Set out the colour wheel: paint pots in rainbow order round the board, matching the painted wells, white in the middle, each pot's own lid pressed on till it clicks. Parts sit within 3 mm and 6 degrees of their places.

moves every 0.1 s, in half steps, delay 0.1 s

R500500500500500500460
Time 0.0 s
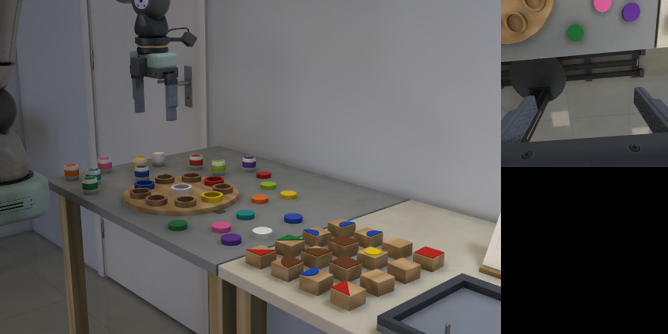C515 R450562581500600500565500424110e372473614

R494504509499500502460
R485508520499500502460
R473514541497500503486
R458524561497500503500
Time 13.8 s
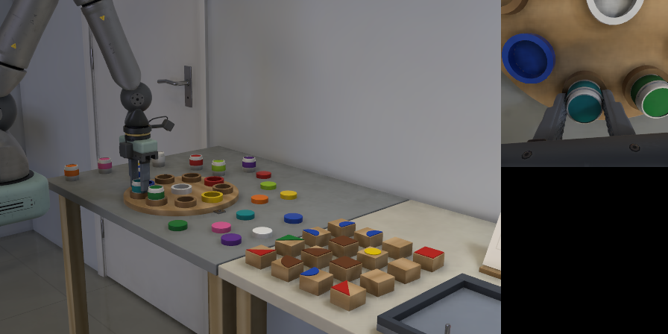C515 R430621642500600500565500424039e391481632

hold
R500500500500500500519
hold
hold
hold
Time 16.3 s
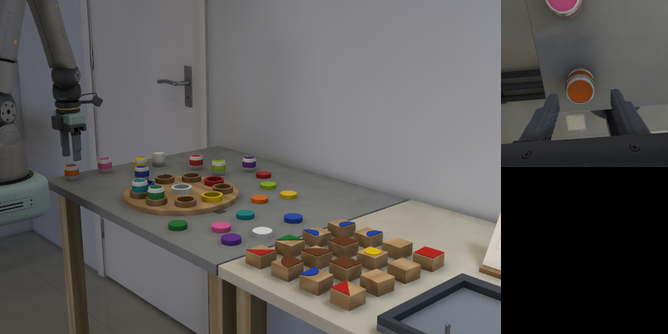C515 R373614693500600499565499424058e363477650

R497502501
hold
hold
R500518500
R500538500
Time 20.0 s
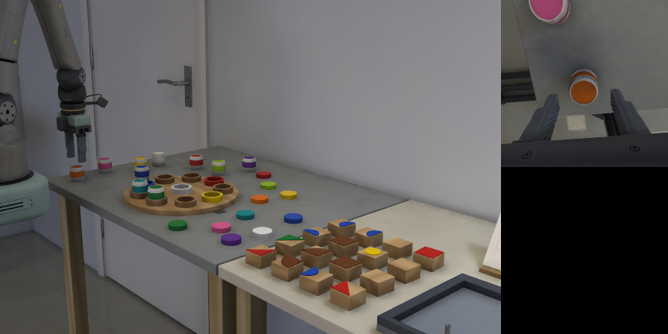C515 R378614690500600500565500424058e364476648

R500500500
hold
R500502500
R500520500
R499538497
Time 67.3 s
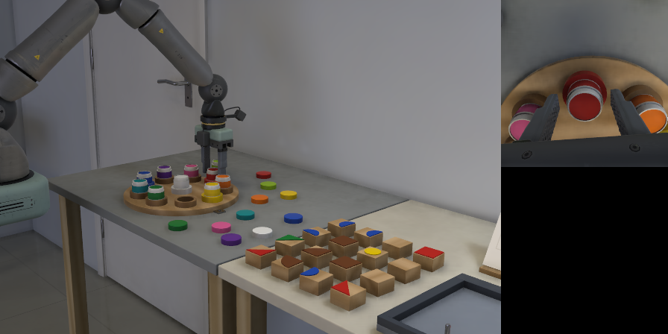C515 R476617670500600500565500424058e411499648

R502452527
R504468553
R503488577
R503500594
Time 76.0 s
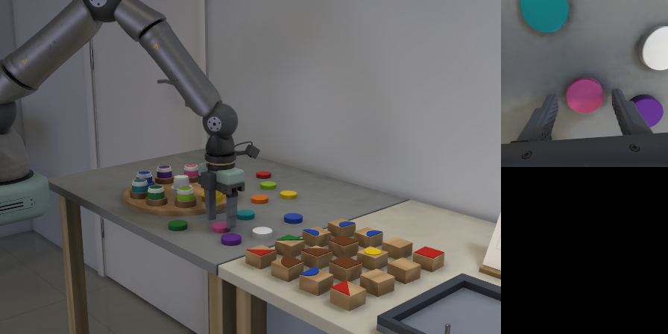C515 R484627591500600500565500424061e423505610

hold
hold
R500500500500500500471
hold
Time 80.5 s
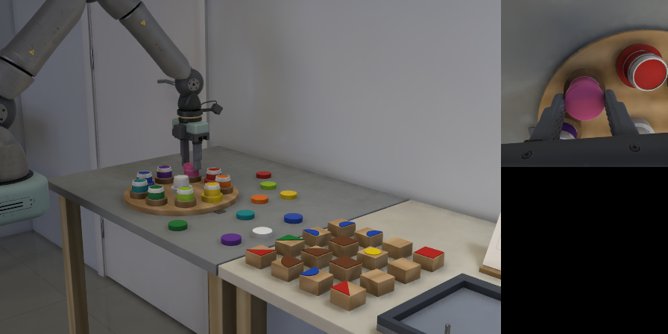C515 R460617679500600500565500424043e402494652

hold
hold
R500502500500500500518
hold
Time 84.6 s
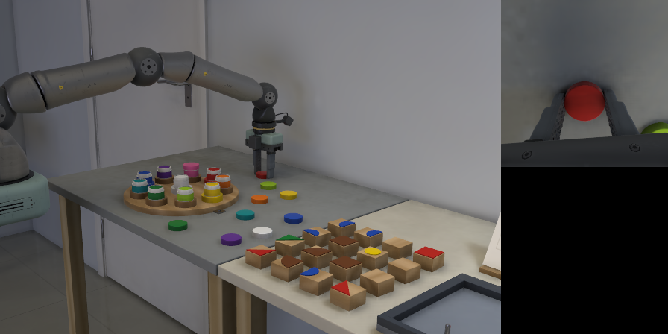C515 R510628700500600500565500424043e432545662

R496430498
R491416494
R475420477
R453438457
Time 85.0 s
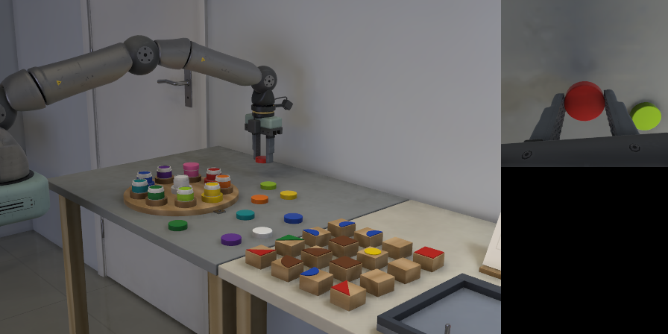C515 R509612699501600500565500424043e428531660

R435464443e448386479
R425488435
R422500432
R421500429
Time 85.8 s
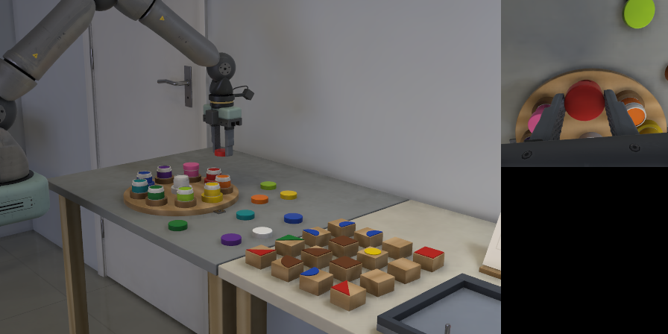C515 R479606672501600500565500424043e407495647

R486500488
R495500496
hold
hold
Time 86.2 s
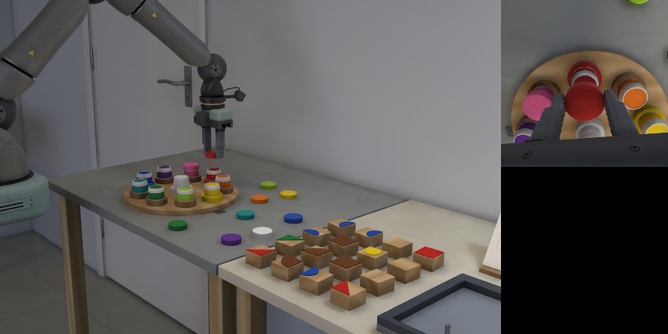C515 R476606670500600500565500424043e406494647

R500520500
R500538500
R502540501
R500530500
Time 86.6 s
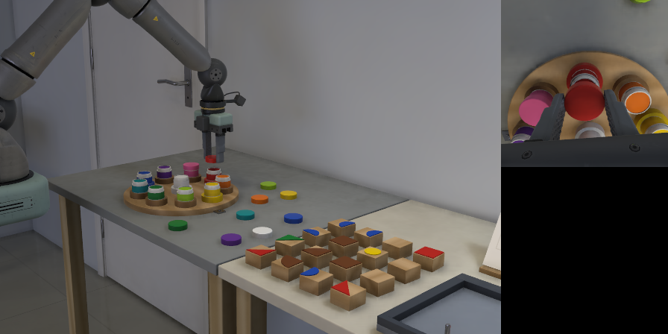C515 R476611670500600500565500424043e409497648

R500524500
R500520500
R500520500
R500520500
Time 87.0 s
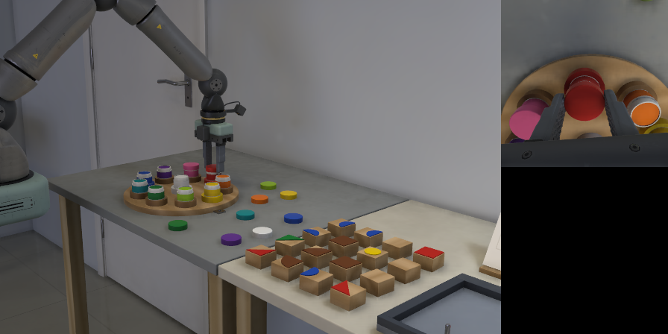C515 R476616670500600500565500424043e411499648

R498520499
R498518499
R500510500
R500502500
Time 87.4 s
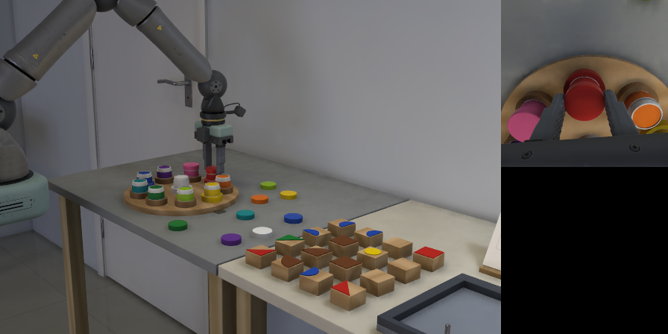C515 R476617670500600500565500424043e411499648

R500500500
hold
hold
R500500500500500500518
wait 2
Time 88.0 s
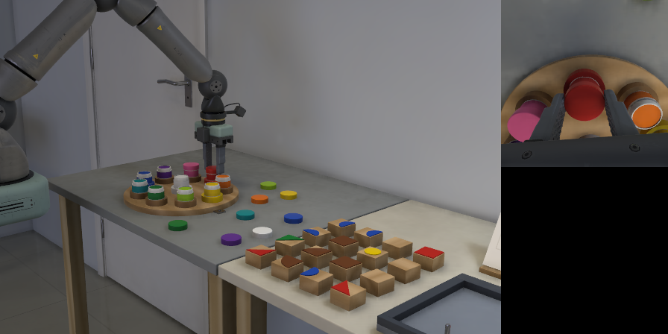C515 R476617670500600500565500424045e411499648

hold
R500492500
R500480500
R506470500
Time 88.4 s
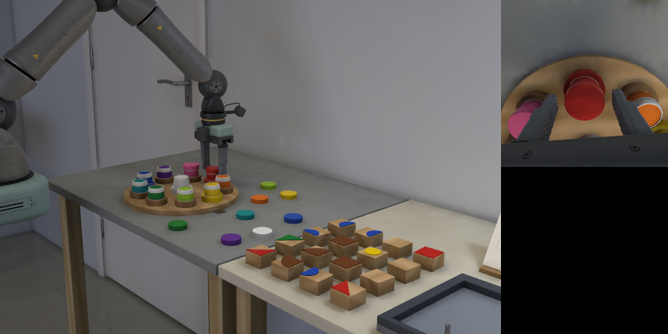C515 R476615670500600500565500424061e410498648

R519468501
R542478504
R569492506
R589500508
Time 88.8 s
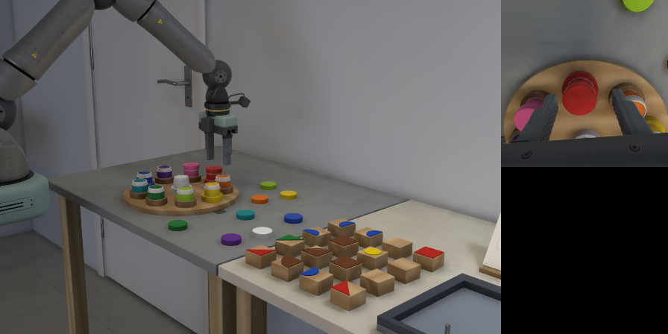C515 R483610670500600500565500424061e413501648

R597502507
R594506508500500500500
R589512508
R573518506
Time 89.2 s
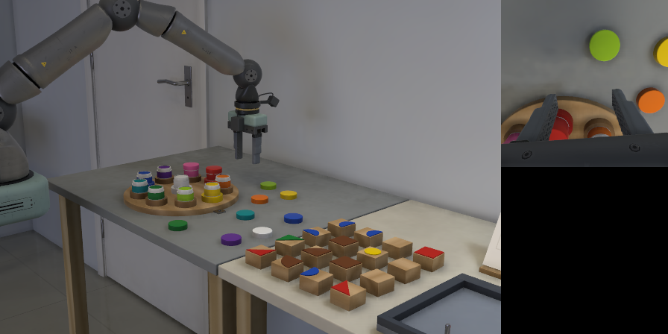C515 R503611672500600500565500424061e426517649

R550522505
R527516502
hold
R502500501
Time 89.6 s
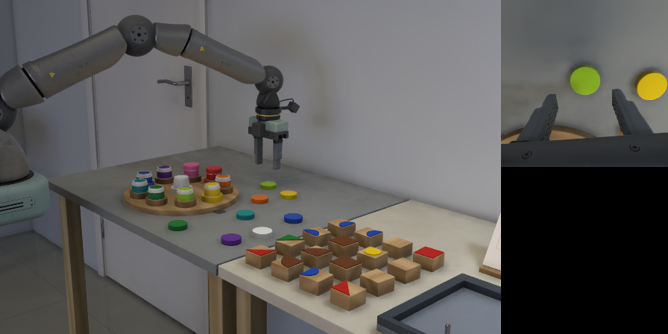C515 R513614673500600500565500424061e431526649

hold
hold
R500514500
R499530502
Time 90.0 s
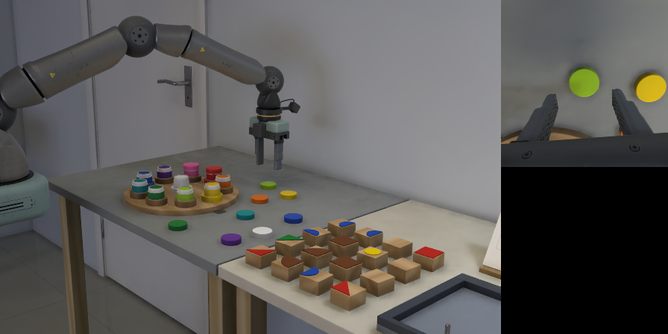C515 R513615673500600500565500424061e431526649

R499548502
R500556500
R500550500
R500538500
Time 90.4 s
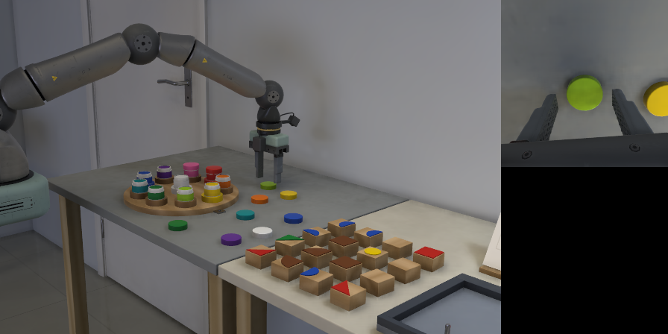C515 R513626673500600500565500424061e433532650

R500518500
R500506500
hold
R500500500500500500471
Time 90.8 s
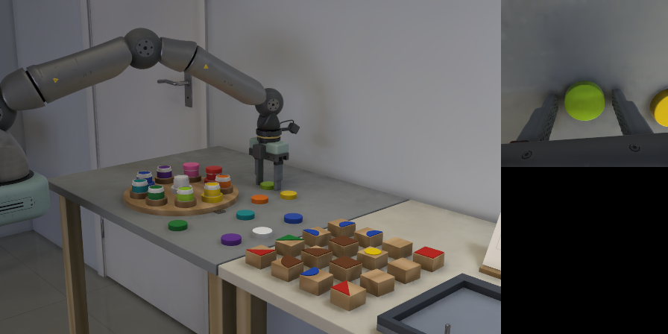C515 R513629673500600500565500424061e434533650

hold
hold
hold
R500488500
R500466500
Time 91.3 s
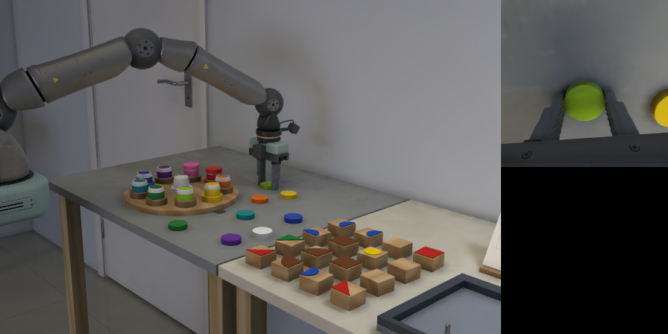C515 R513629673500600500565500424043e434533650

R500440500
R497420497
R483416484
R460428465
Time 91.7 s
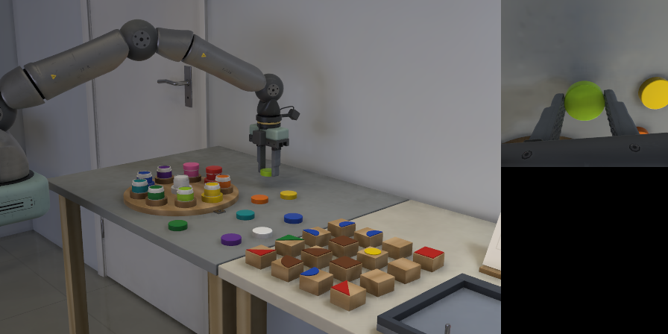C515 R512614672500600500565500424043e429522648

R442454446
R429480435
R423496430
R421500429e450434473
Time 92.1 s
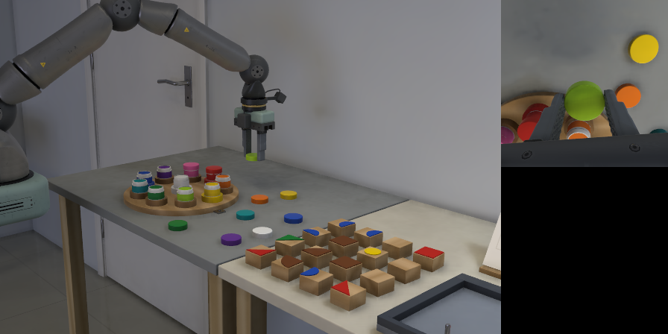C515 R499606660501600500565500424043e419504641

R421500429
R421500429
R422500427
R421500429
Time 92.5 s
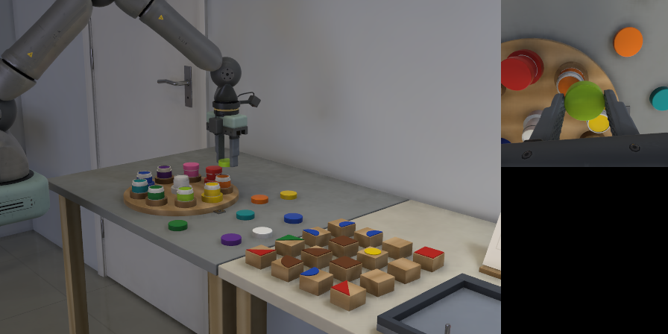C515 R481606644501600500565500424043e408492634

R425500431
R428498434
R440500445
R459500464
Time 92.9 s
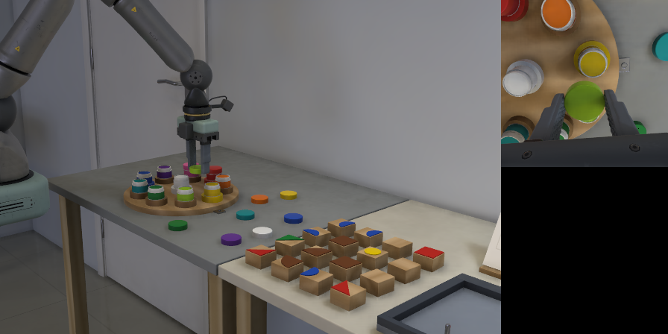C515 R466606631501600500565500424043e400485628

R480500481
R494500493
R499500497
hold
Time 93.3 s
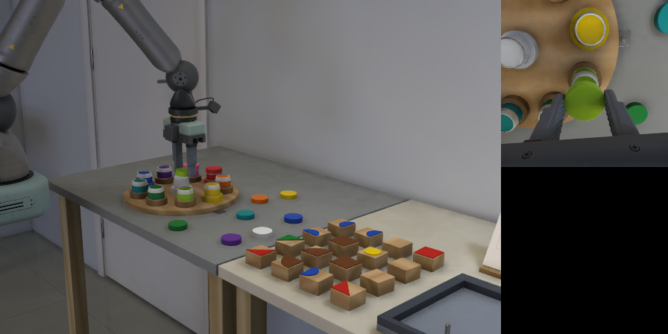C515 R460606625500600500565500424043e397483626

hold
R500520500
R500540500
R500540500
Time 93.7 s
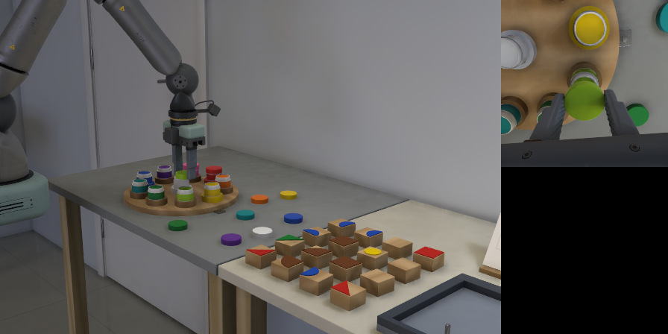C515 R460610625500600500565500424043e400485626

R500530500
R500522500
R500520500
R500520500
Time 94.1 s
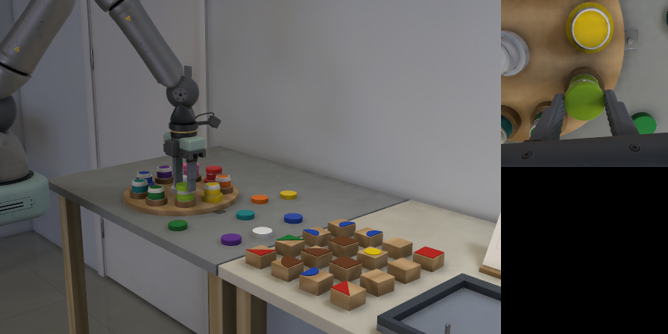C515 R460616625500600500565500424043e404487627

R500520500
R499516502
hold
R499508502
R500502500
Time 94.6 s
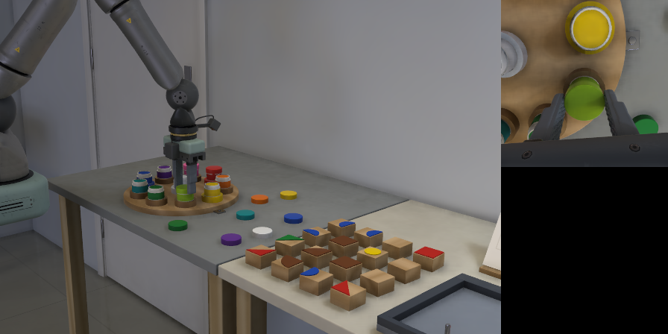C515 R460617625500600500565500424043e404487627

R500500500
hold
hold
R499500502500500500518
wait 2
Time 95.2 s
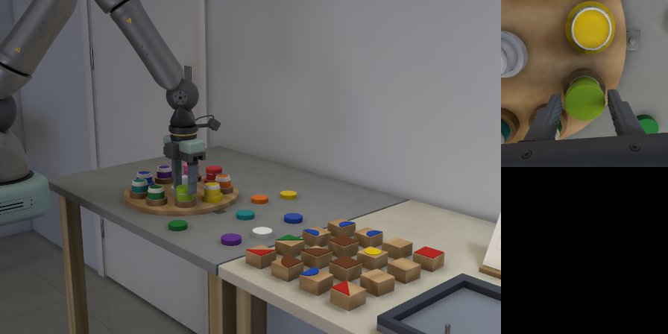C515 R460617625500600500565500424061e404487627

hold
R500492500
R500478500
R507468494
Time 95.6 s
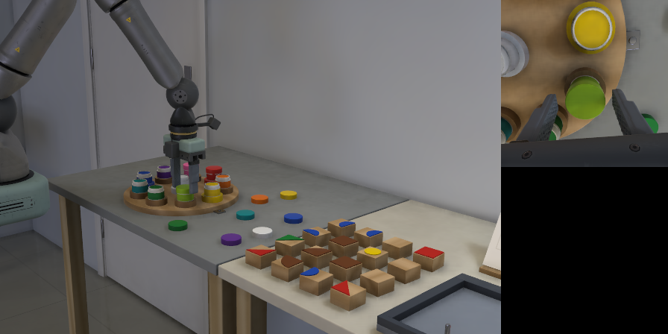C515 R460615625500600500565500424061e402486627

R518468483
R535480467
R555492449
R571500436
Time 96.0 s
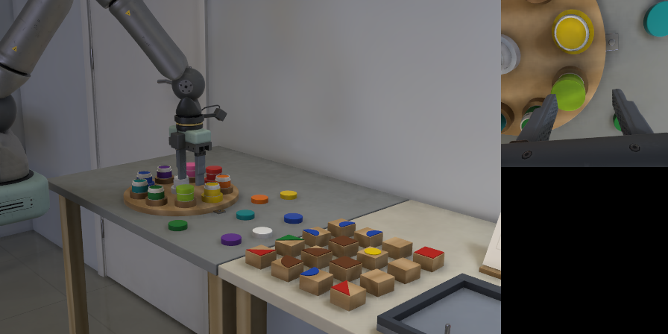C515 R468610619500600500565500424061e404487623

R575500431
R576500429
R576500429
R578502430
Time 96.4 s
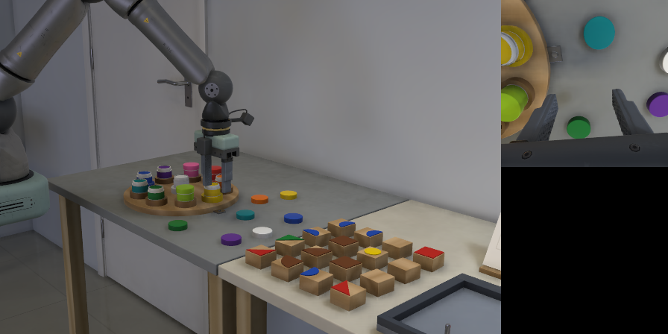C515 R485610603500600500565500424061e415495616

R575502431
R573506432
R569512435
R558518448
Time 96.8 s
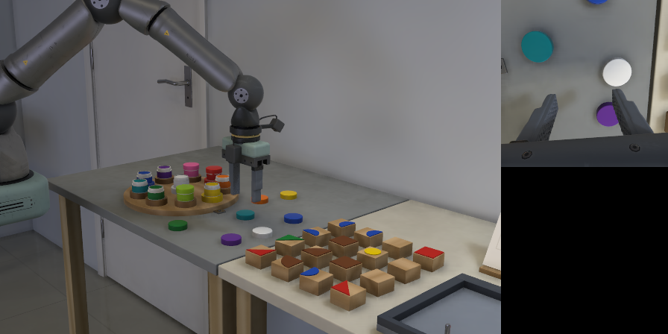C515 R501611588500600500565500424061e425508608

R540520466
R520516482
R507508492
hold
